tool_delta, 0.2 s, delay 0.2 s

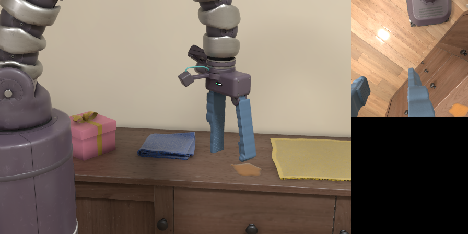R 100 498 1256, 0 100 0, -64 0 77, 80. Camera 1506, 0 32 95, 100 0 0

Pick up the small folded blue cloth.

R464587512500500486500
